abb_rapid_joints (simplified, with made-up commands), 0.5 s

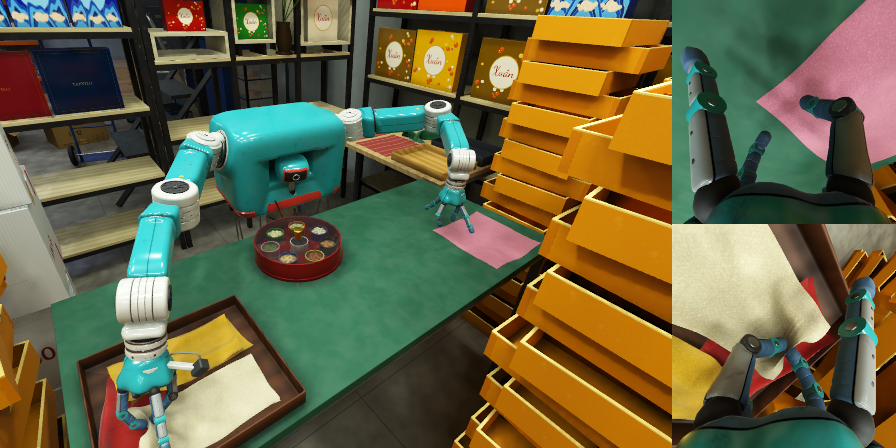R joints 83 50 -76 15 -92 68 -112, 657 -595 50, 27 -23 -93, 4 -97 25, 0, tips 0 -5 120, 84 0 118, 0 9 120, -83 0 119. L joints 87 75 -85 97 -81 78 128, 494 362 46, -1 0 -100, 1 100 0, 50, tips 0 32 123, 90 0 114, 0 -31 123, -96 0 108. Torso joints 316. Base. Camera 1097 -560 648, -68 52 -52, 59 81 4
T_ROB_R: MoveAbsJ [82.7,50.2,-75.7,14.6,-91.8,68.3,-111.8], v10, fine, tool0;
T_ROB_R: g_MoveTo 0.0;
T_ROB_R: Set_thumb [0.0,-4.5,119.9];
T_ROB_R: Set_index [84.4,0.0,117.9];
T_ROB_R: Set_middle [0.0,8.8,120.1];
T_ROB_R: Set_ring [-82.8,0.0,118.9];
T_ROB_L: MoveAbsJ [86.7,74.7,-84.8,96.5,-81.0,78.2,128.4], v10, fine, tool0;
T_ROB_L: g_MoveTo 49.6;
T_ROB_L: Set_thumb [0.0,31.6,123.2];
T_ROB_L: Set_index [90.1,0.0,113.7];
T_ROB_L: Set_middle [0.0,-31.4,122.7];
T_ROB_L: Set_ring [-96.2,0.0,108.3];
Set_torso [316.1];
Set_base [0.0,0.0,0.0];

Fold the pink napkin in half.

T_ROB_R: MoveAbsJ [82.9,49.4,-75.6,12.9,-91.7,68.3,-112.7], v20, fine, tool0;
T_ROB_R: g_MoveTo 37.2;
T_ROB_R: Set_thumb [0.0,-18.4,122.9];
T_ROB_R: Set_index [84.6,0.0,118.1];
T_ROB_R: Set_middle [0.0,34.0,127.2];
T_ROB_R: Set_ring [-84.6,0.0,117.2];
T_ROB_L: g_MoveTo 49.9;
T_ROB_L: Set_thumb [0.0,31.5,123.2];
T_ROB_L: Set_index [94.0,0.0,110.2];
T_ROB_L: Set_middle [0.0,-31.8,122.5];
T_ROB_L: Set_ring [-96.0,0.0,108.8];
Set_base [0.2,0.0,0.0];
